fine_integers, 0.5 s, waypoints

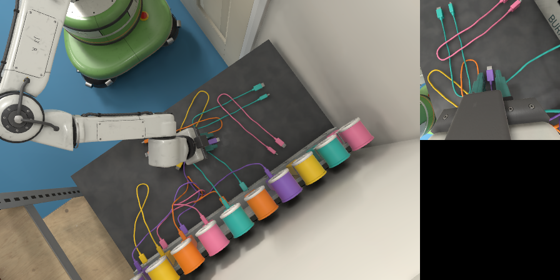R 795 14 22, 15 54 -83, 96 -27 0, 26. Base. Camera 877 -49 1124, -8 6 -100, 58 81 0
79519,1411,2198,-21500,-16362,-6607,2571,0,0,0

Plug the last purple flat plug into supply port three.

79569,1441,1879,-21509,-16323,-6649,0,-17,1,-1
